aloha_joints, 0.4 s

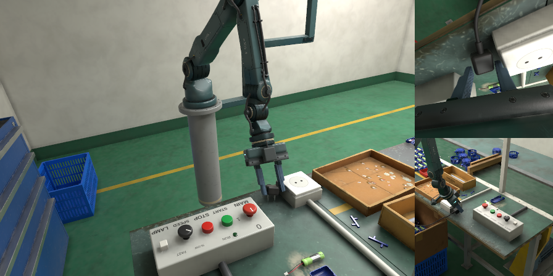R joints -11 48 127 11 -25 26, 461 42 42, 52 -7 -85, 20 98 4, 40. Camera 941 -285 490, -86 27 -44, 35 93 -9
[-0.199, 0.835, 2.211, 0.193, -0.428, 0.446, 0.37]

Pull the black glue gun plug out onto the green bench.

[-0.199, 0.835, 2.210, 0.193, -0.428, 0.445, 0.28]
